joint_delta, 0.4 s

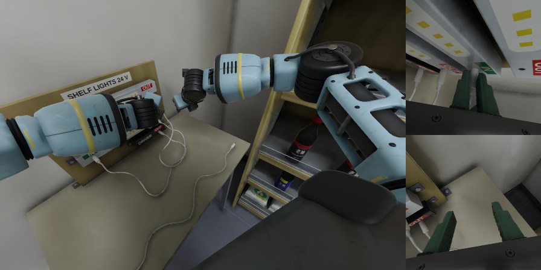R joints 131 34 -115 85 64 -53 -119, 712 -228 153, 66 -5 -75, 3 -99 10, 55. L joints 125 -2 -112 68 40 -48 -30, 715 -99 184, 85 -24 -47, 27 -56 79, 10. Torso joints 409. Base. Camera 186 -39 500, 65 -34 -68, -47 -88 0

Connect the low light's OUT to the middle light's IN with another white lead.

R502506496521477482540500 L501500500503499492505522 B500500500
